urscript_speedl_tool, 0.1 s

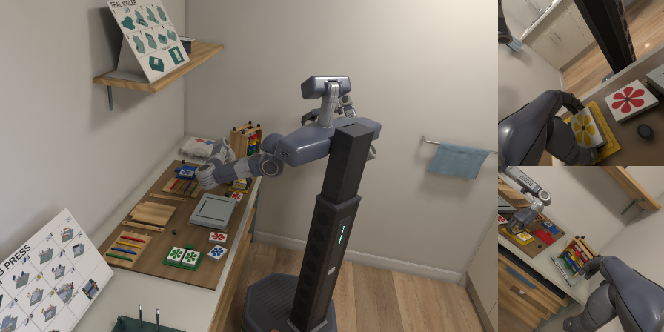R 423 746 1878, -26 97 2, -96 -26 11, 77, tips 15 1 124, 24 93 125, 6 93 125, -10 40 66, -22 39 60. L 43 992 1590, 0 100 0, -99 0 15, 65, tips 15 -6 125, 24 -86 125, 7 -86 125, -10 -42 56, -22 -42 51. Base. Camera 1024, 5 48 88, 100 -9 0

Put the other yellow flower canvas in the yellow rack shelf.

speedl(in_tool([0.000, 0.000, 0.000, 0.00, 0.00, 0.00]), a=5) # right
rq_move(50) # right
set_thumb([0.000, 0.000, 0.000]) # right
set_index([0.000, 0.000, 0.000]) # right
set_middle([0.000, 0.000, 0.000]) # right
set_ring([0.000, 0.000, 0.000]) # right
set_little([0.000, 0.000, 0.000]) # right
speedl(in_tool([0.000, 0.000, 0.000, 0.00, 0.00, 0.00]), a=5) # left
rq_move(118) # left
set_thumb([-0.005, 0.060, 0.000]) # left
set_index([0.004, -0.030, 0.000]) # left
set_middle([0.004, -0.030, 0.000]) # left
set_ring([0.000, 0.000, 0.000]) # left
set_little([0.000, 0.000, 0.000]) # left
set_base([0.000, 0.000, 0.00])
